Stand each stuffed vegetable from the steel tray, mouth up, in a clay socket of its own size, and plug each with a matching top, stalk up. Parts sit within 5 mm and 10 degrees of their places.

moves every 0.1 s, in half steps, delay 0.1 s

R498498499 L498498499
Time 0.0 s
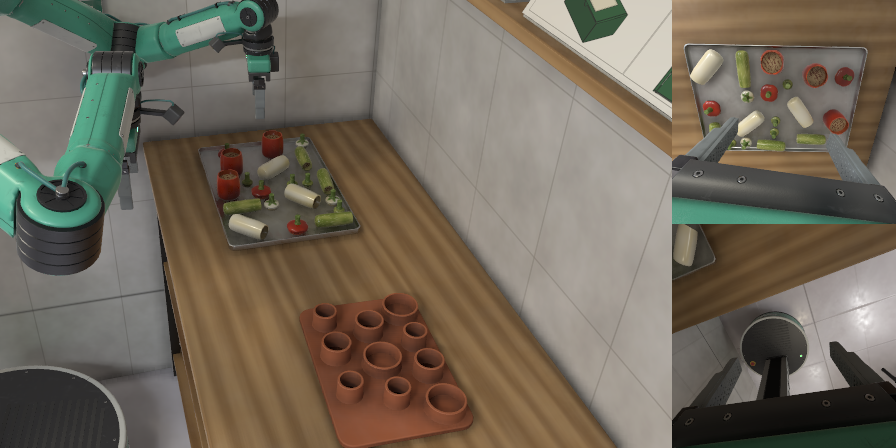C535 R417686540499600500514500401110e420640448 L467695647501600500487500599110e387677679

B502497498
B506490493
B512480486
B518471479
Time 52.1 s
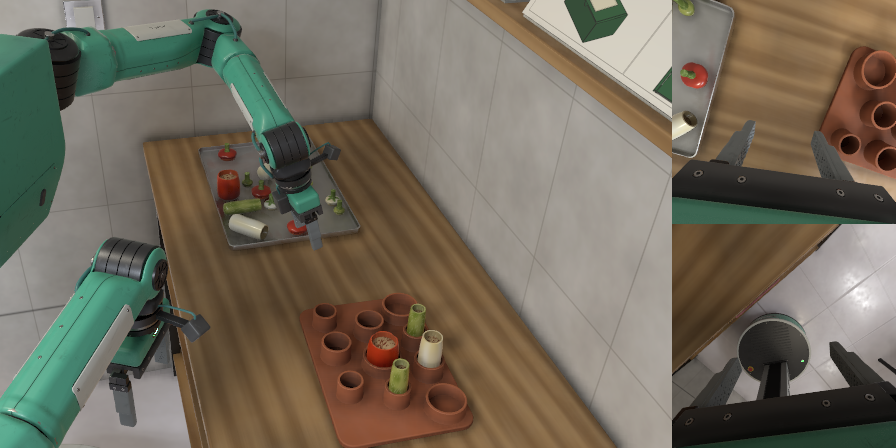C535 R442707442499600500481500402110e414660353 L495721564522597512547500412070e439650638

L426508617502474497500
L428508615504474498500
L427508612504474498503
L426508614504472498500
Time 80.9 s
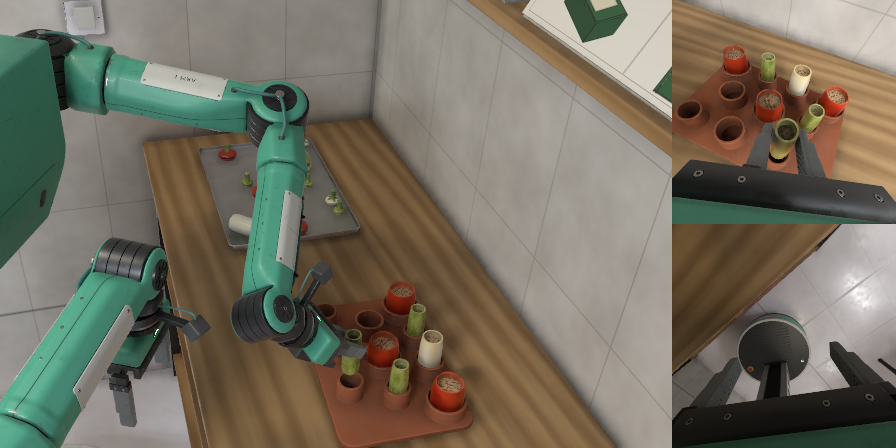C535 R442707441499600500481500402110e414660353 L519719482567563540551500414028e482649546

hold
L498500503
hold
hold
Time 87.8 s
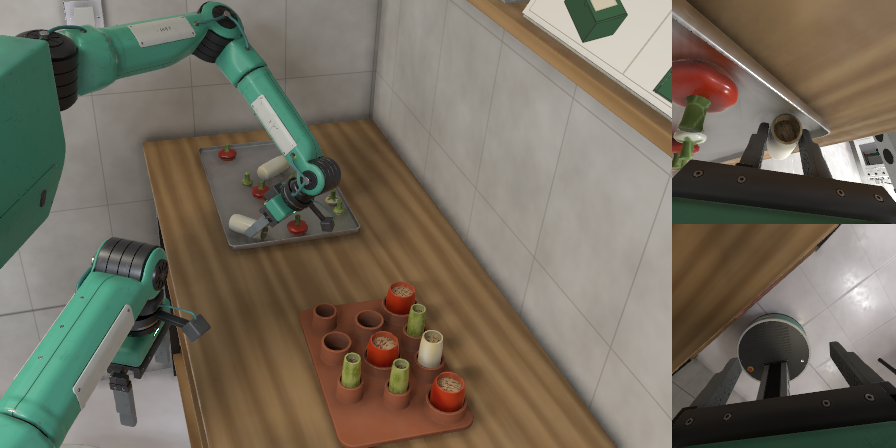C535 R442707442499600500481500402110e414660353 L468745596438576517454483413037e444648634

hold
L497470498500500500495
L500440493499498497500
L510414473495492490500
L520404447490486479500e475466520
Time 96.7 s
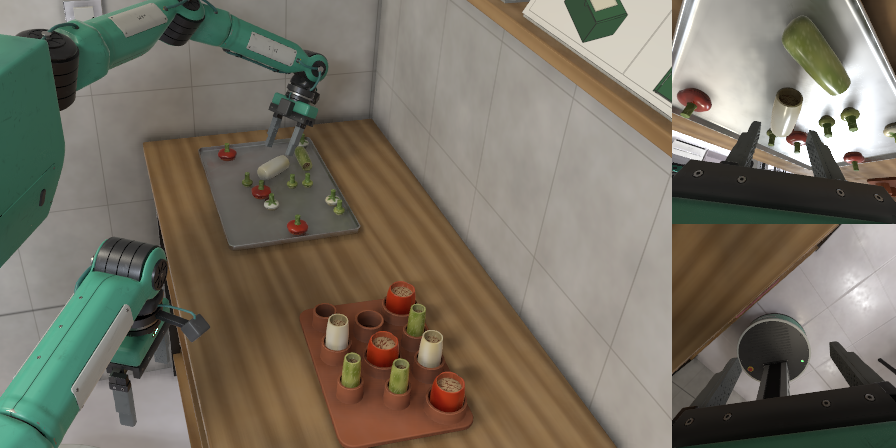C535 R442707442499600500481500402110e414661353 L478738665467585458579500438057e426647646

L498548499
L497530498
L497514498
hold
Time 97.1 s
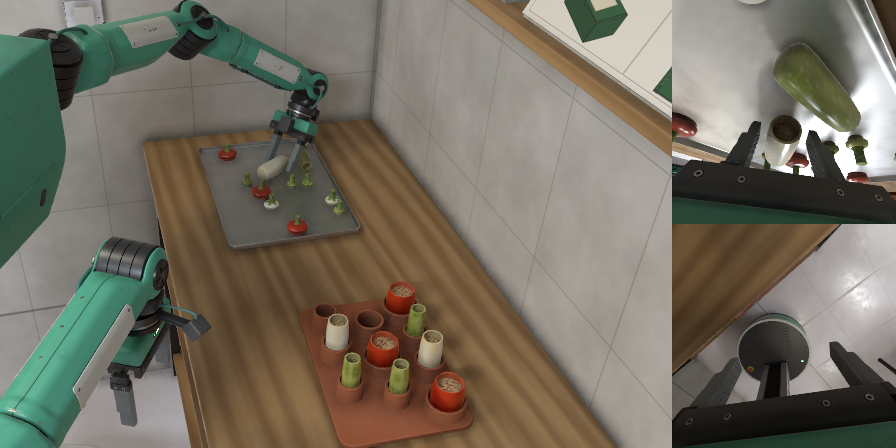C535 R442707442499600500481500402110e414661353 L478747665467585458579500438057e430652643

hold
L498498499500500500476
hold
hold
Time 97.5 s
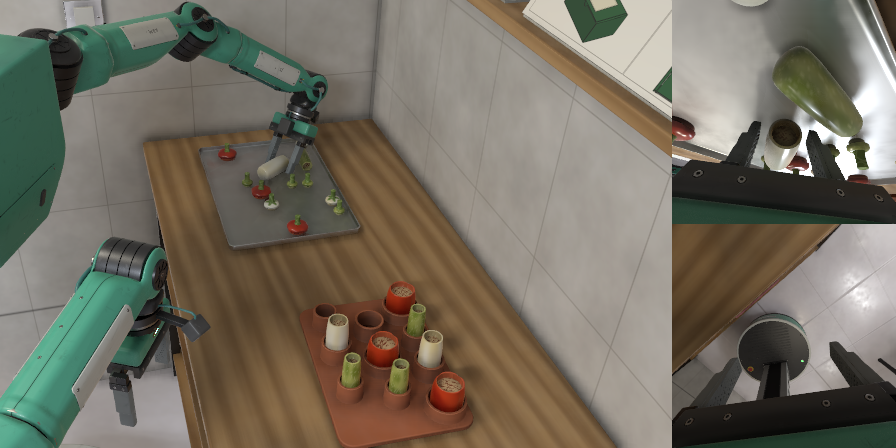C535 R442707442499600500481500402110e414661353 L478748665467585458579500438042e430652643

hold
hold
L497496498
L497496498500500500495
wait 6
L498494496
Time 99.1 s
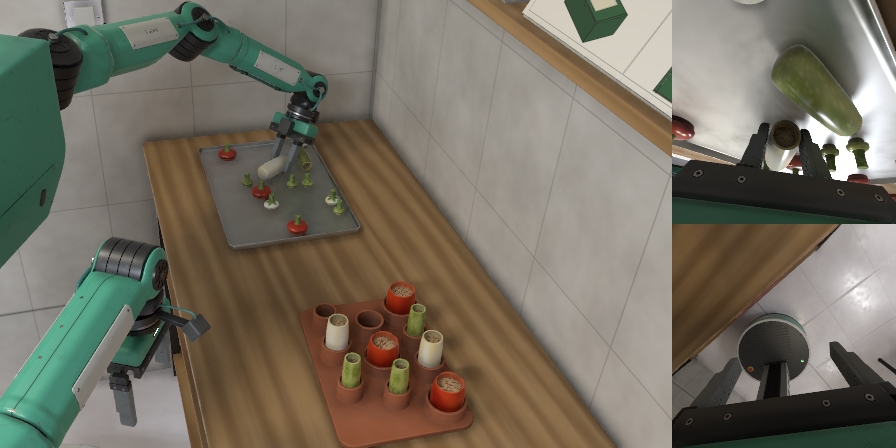C535 R442707442499600500481500402110e414661353 L478747665467585458579500438037e428650644

L503410485502508497500
L507396467507520493500
L520412437514542485500
L531438408519562479500
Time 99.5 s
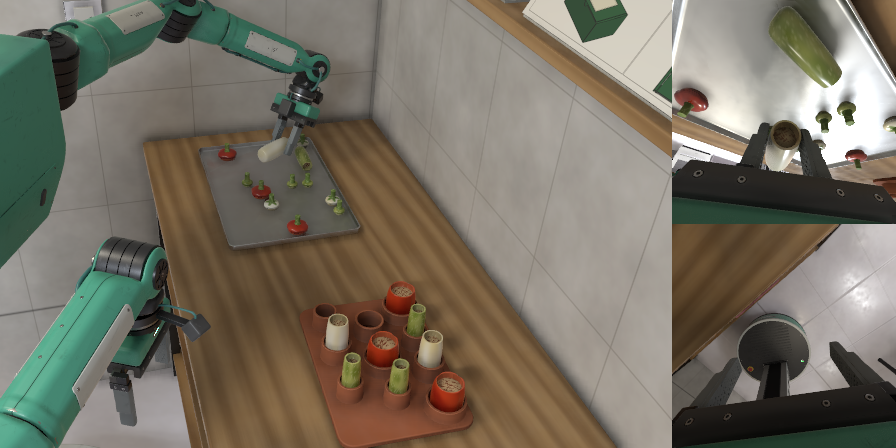C535 R442707442499600500481500402110e414661353 L479728660467588466571500430037e415641650

L543468390519572471500
L548490386515574467500
L550498380510576463500
L549498377503576462500
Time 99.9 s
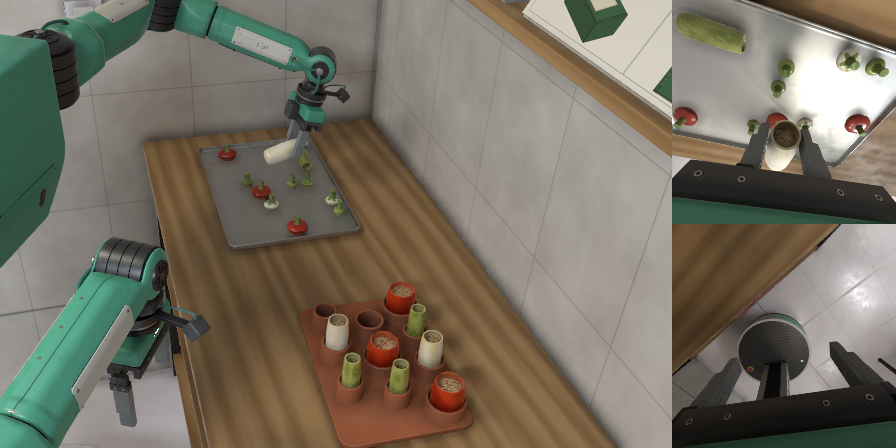C535 R442707441499600500481500402110e414661353 L490723637478597495524500403037e413640651

L548496374497578460500
L550496372492578461500
L551496371486576462500e534498489
L550496365482578465500e542498487
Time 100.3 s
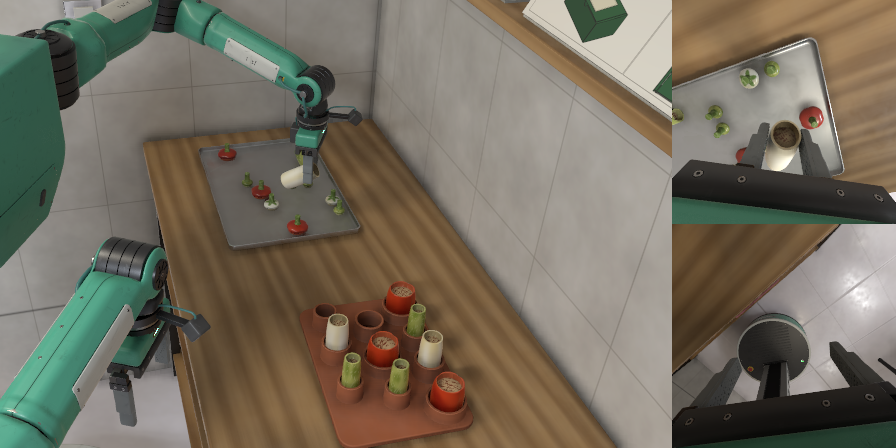C535 R442707442499600500481500402110e414661353 L501722609506600498465500406037e418640649

L549494362476578468500e545500482
L545494365473576473500e553504477
L541492364469576475500
L539492363464578479500
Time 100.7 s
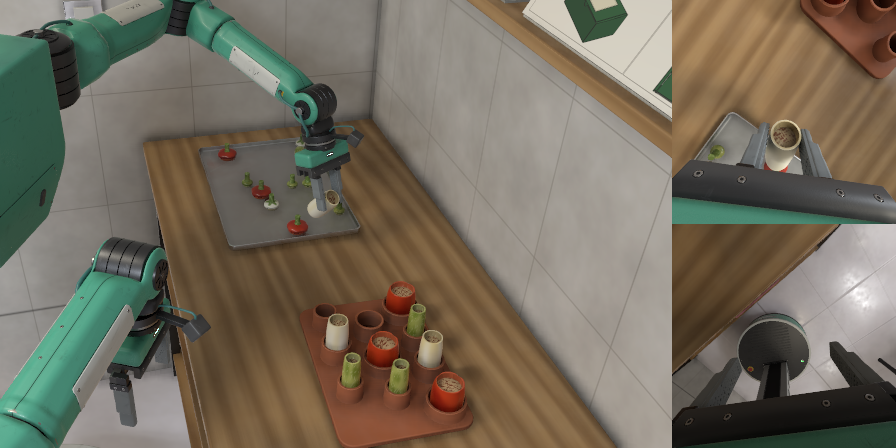C535 R442707442499600500481500402110e414661353 L511722579520594472418500442037e429640644

L538492365462576485500
L536492364461578491500
L535490363459578497500
L531490368460576503500
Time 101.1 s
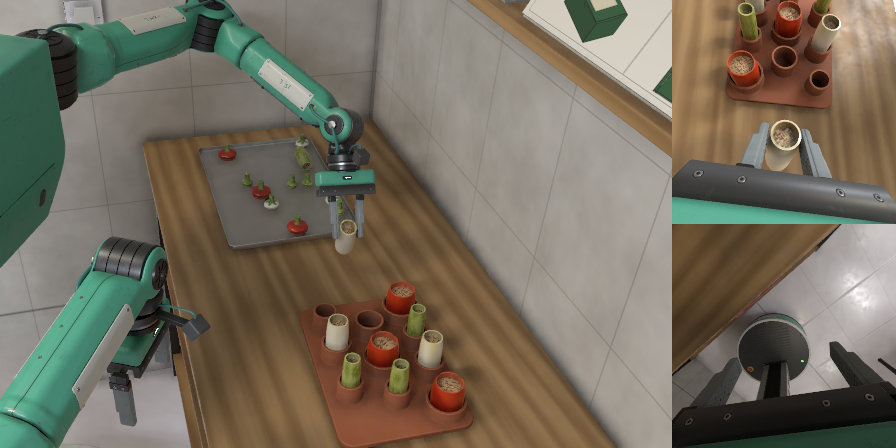C535 R442707442499600500481500402110e414661353 L519720550500580440400499498037e449649631

L527490370461576508500
L525490378465572510500e609556337
L518490402474558511500e587540340
L509490432482542510500e559528365
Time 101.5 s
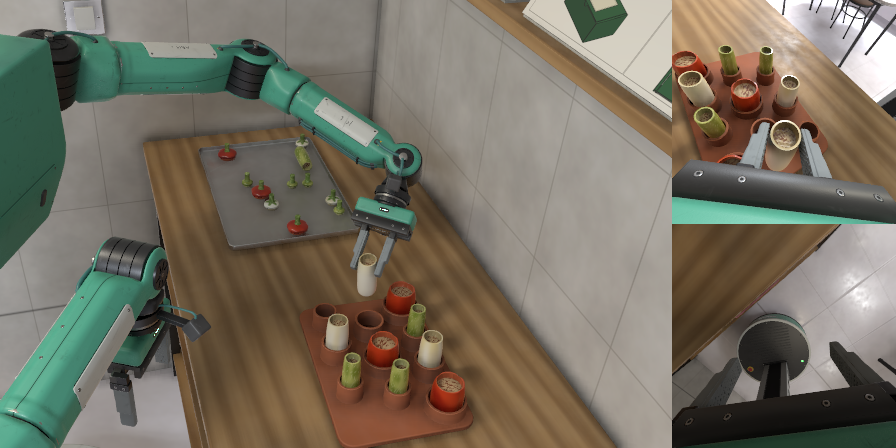C535 R442707442499600500481500402110e414661353 L526719523458559431414500552037e471660599

L501492465490522505500
hold
L498498503500500500500
hold
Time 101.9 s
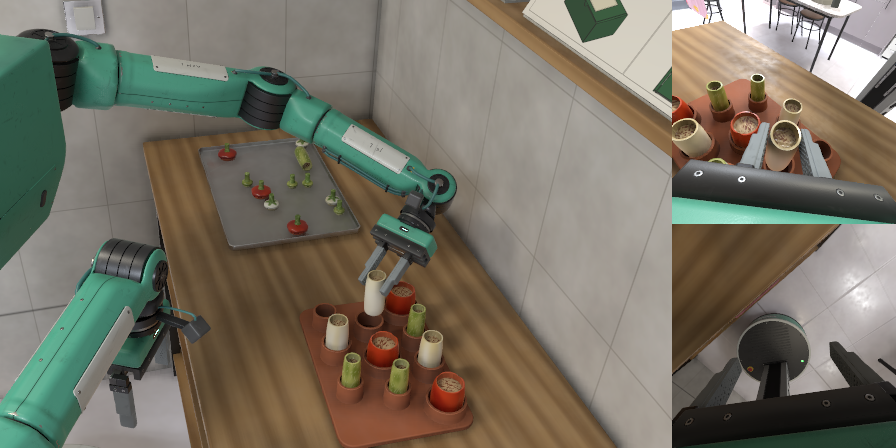C535 R442707441499600500481500402110e414661353 L527718516446553434423500563037e474662590

L498498499
hold
hold
L496498502
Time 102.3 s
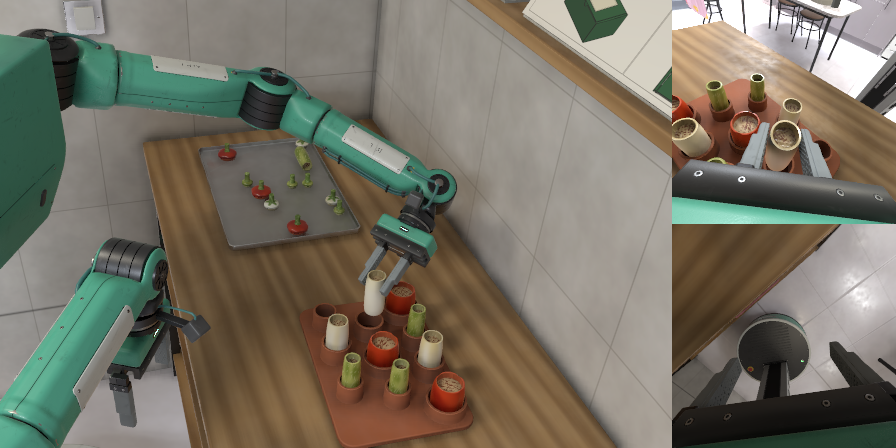C535 R442707441499600500481500402110e414661353 L527718516446553435423500563037e474662589

hold
L496498502
hold
hold
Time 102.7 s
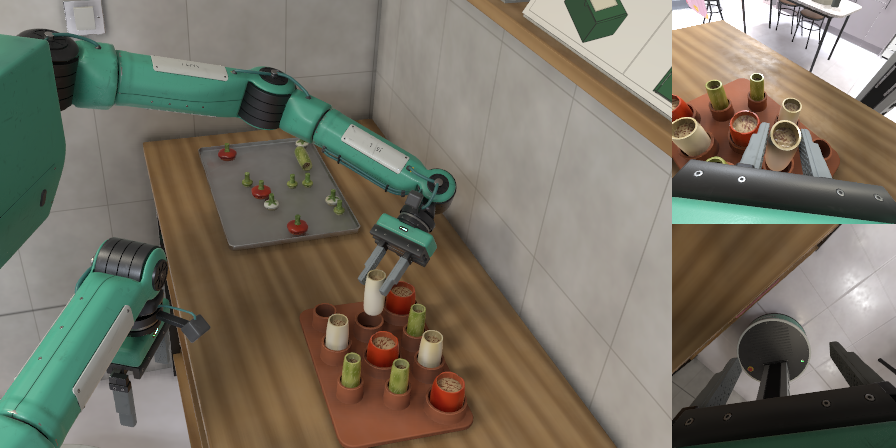C535 R442707441499600500481500402110e414661353 L527718517446553434423500563037e474662590

hold
L492512502
L489526502499500502500
L492530502
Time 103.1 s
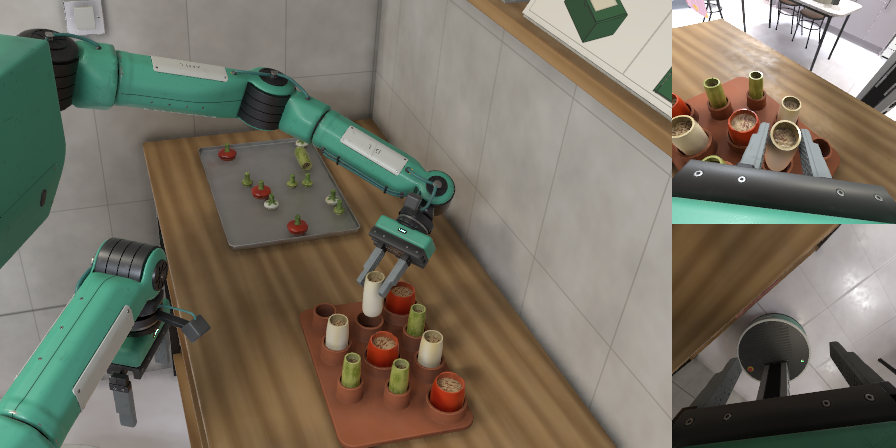C535 R442707441499600500481500402110e414661353 L526721517446553434423500563037e474664590

L494530501
L497528501
L496526499
L496526499
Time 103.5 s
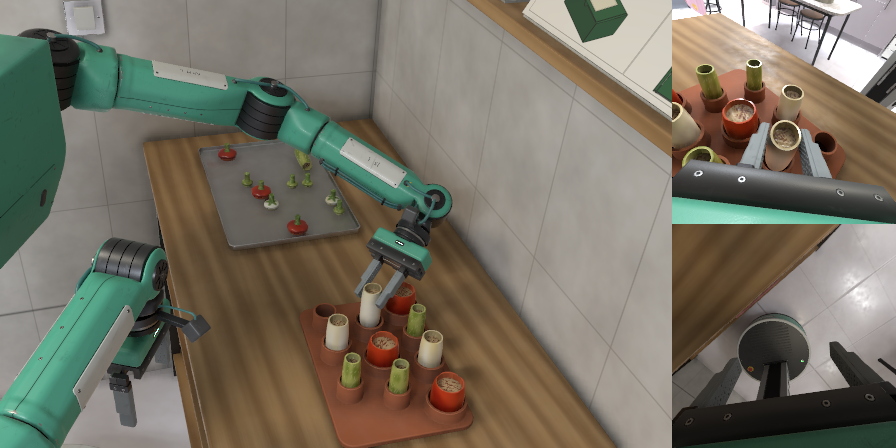C535 R442707441499600500481500402110e414661353 L526728517446552434423500563037e473667587

L497524501
L497516501
L496504499500500500517
hold
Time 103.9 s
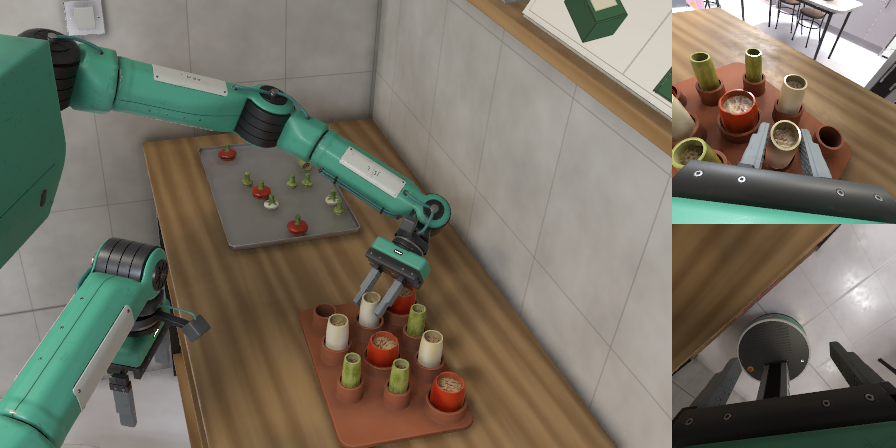C535 R442707441499600500481500402110e414661353 L526731517446552434423500563041e473669585

hold
hold
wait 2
L497472501
L498444503
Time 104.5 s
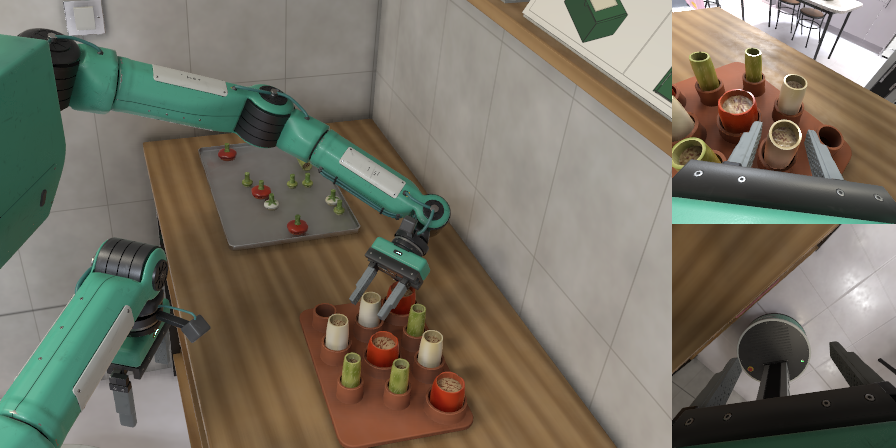C535 R442707441499600500481500402110e414661353 L526729517446552434423499563054e473668586

L495416516504498498500
L491402532509494494500e487436571
L486424569519486486500
L480460604528482480497
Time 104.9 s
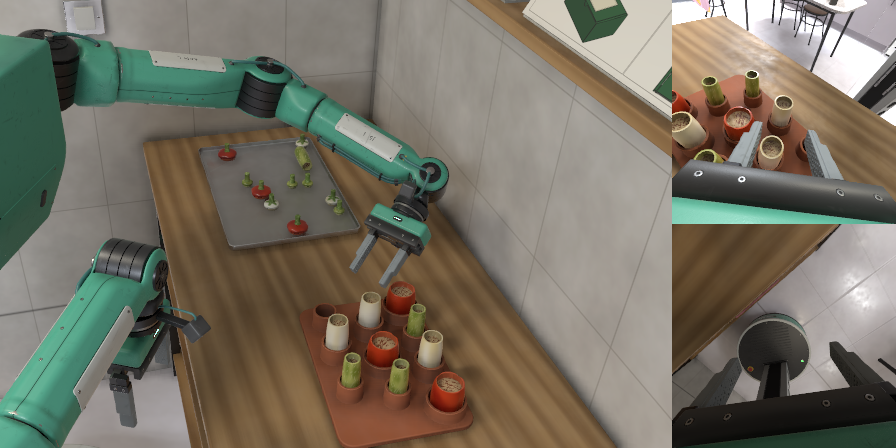C535 R442707441499600500481500402110e414661353 L524712525453560436419499559054e469656603

L476494625533478479500
L474516628535478480500
L476526628536478481500e437466578
L475526630538478482500e435466570
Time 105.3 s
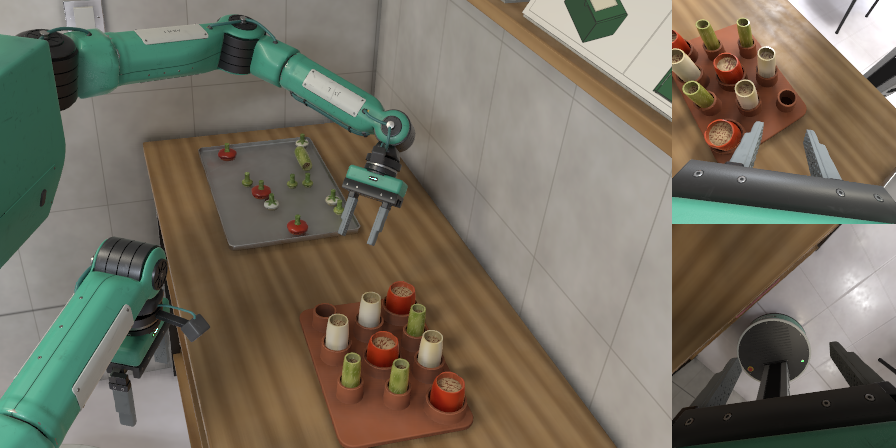C535 R442707442499600500481500402110e414661353 L519715553474582448410500544051e454646626

L475524630539478485500e437474560
L474524631540476486497e440480552
L473524630541478488500e443482544
L472522632541478488500
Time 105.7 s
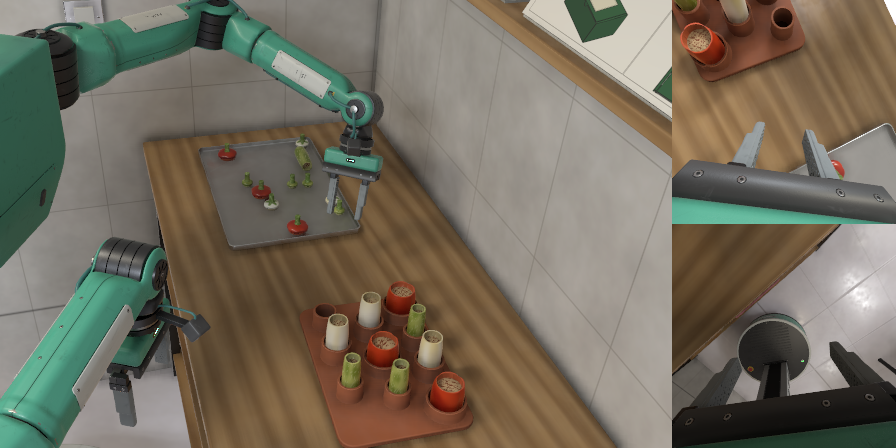C535 R442707442499600500481500402110e414661353 L514721582491596472404499527048e439641639

L473520630542478491500
L472520632542478494500
L471518629542478494500
L468518630544478495497
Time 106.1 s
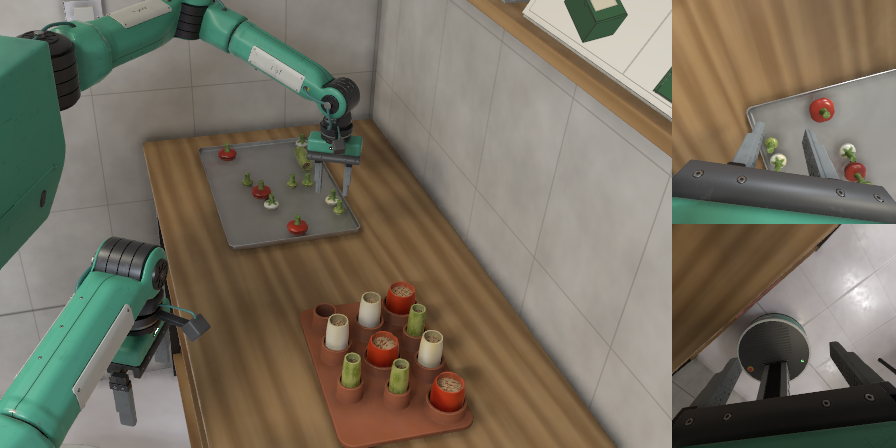C535 R442707442499600500481500402110e414661353 L509725611500600502401500510048e427640646

L467518631543476500500
L470516631542476501500e486496507
L467516636544478502500
L466514629543478504500
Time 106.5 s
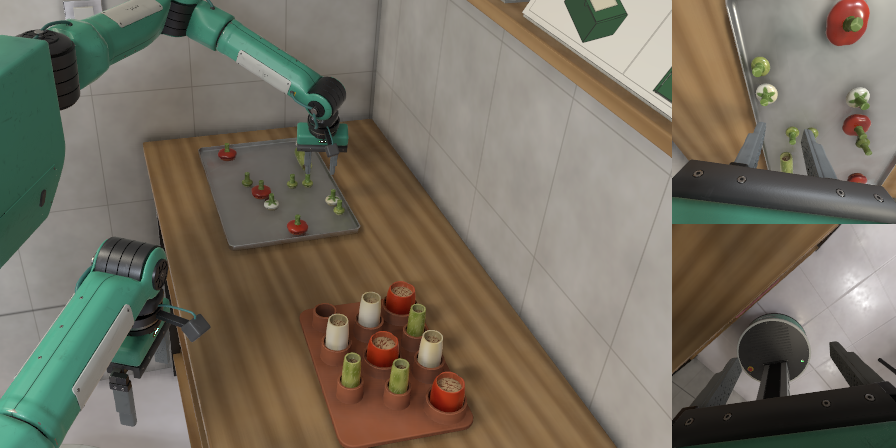C535 R442707442499600500481500402110e414661353 L502730641497594533400500492045e421640648

L465514627542478506500
L465514623540480505497
L471510600534482506500
L480504571524486506500
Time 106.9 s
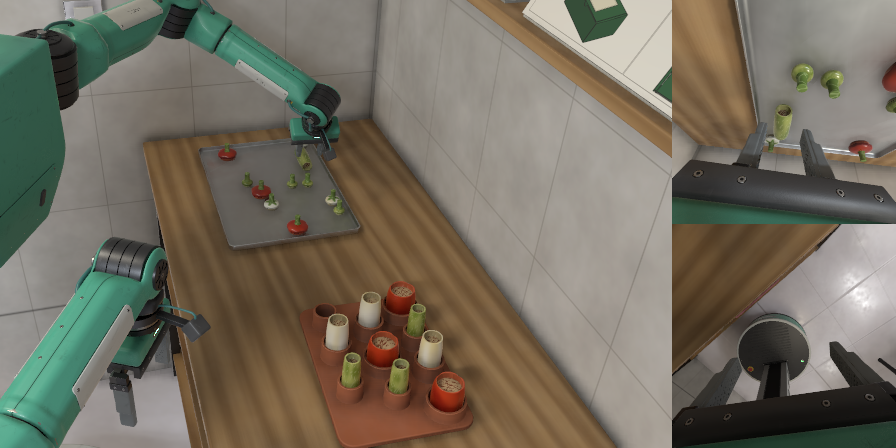C535 R442707442499600500481500402110e414661353 L495733667487581557403500477042e422642648

L490500534512494503500
hold
hold
hold
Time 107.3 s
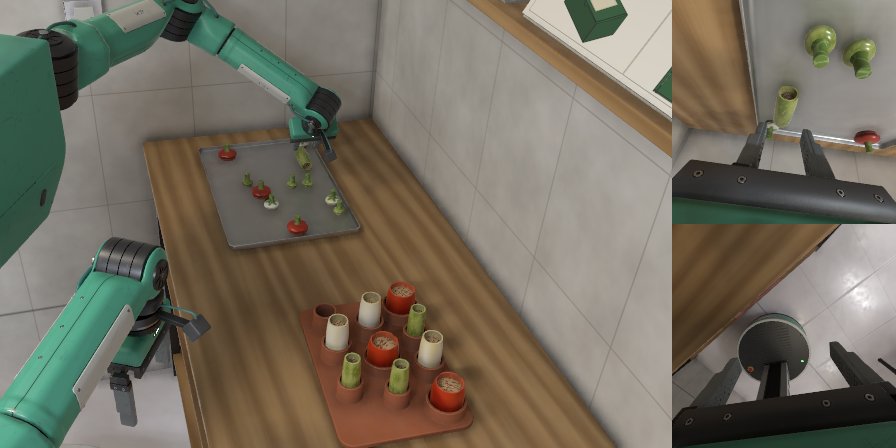C535 R442707442499600500481500402110e414661353 L494733671484578561403500474042e423643647

hold
hold
L499498497
L499498497
hold
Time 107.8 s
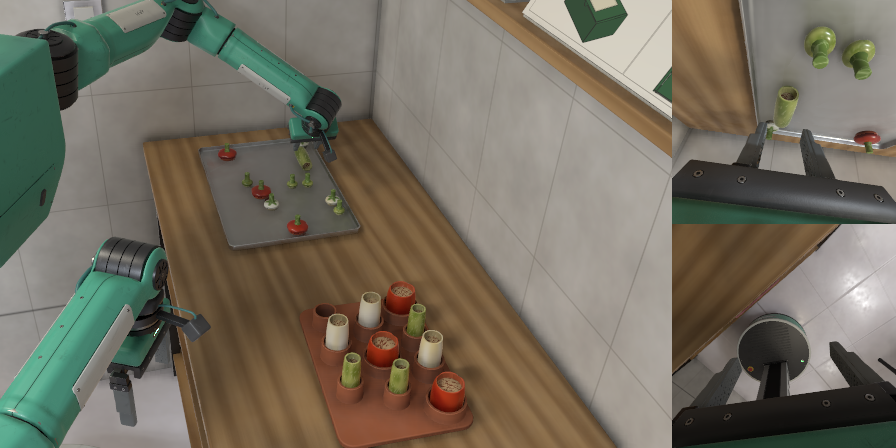C535 R442707442499600500481500402110e414661353 L494734671484578561403500474042e423643647

hold
L497528501
L498556503500498500500
L501560503e539518480
L500546500e533514483
